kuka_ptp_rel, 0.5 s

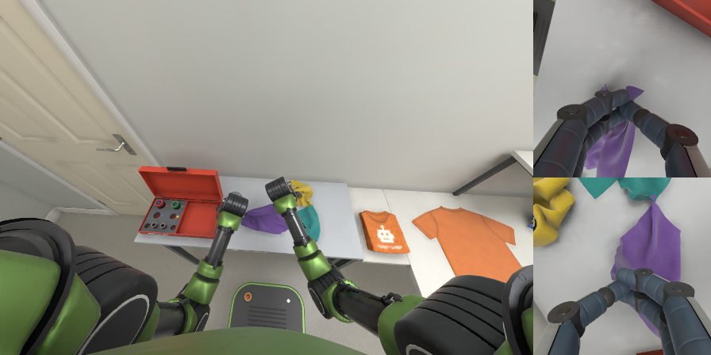R joints -31 8 104 -24 -80 -144, 513 -17 128, 0 0 -100, -99 14 0, 0, tips 0 -1 142, 12 2 144, -12 1 145. L joints -15 -9 117 -23 -76 -144, 449 165 96, -1 -1 -100, 93 38 -1, 0, tips 0 6 145, 12 -1 147, -12 -2 147. Torso joints 685. Base. Camera 106 7 881, 59 5 -81, 8 -100 0

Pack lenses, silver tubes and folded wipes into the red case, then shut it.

R: PTP_REL {A1 2.95, A2 2.61, A3 3.55, A4 1.91, A5 -4.63, A6 -4.89}
L: PTP_REL {A1 0.66, A2 8.59, A3 -0.01, A4 2.45, A5 -6.85, A6 -6.15}
